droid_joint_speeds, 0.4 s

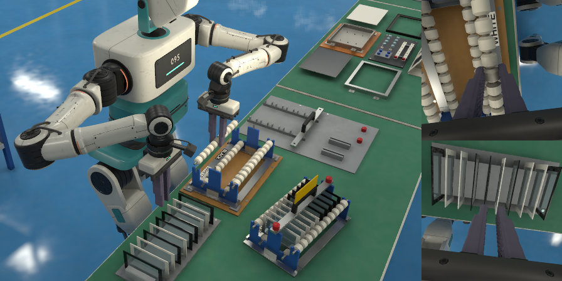R joints 88 82 -76 125 -83 100 -136, 340 -355 174, 0 0 -100, 0 -100 0, 15. L joints 85 19 -86 123 87 -95 14, 295 28 113, 0 0 -100, -100 0 0, 23. Torso joints 355. Base. Camera 937 -1164 1116, -39 70 -60, 86 51 3

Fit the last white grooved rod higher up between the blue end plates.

[0.00, 0.00, 0.00, 0.00, 0.00, 0.00, 0.00, 0.88, 0.00, 0.01, 0.00, 0.01, -0.01, 0.00, 0.00, 1.00, 0.000, 0.000, 0.000, 0.000]
